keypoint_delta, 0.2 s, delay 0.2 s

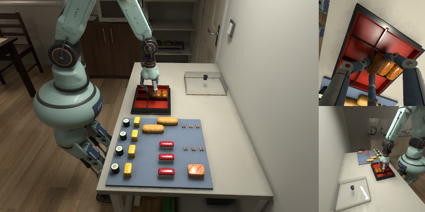R -47 587 877, 0 100 0, 100 0 -5, 46, tips 0 -13 147, 36 21 147, -34 20 147. Base. Camera 641, 0 62 79, 100 0 0

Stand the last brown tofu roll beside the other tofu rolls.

R500504500514500499485499501t500502499i497498500m503498499 B500500500
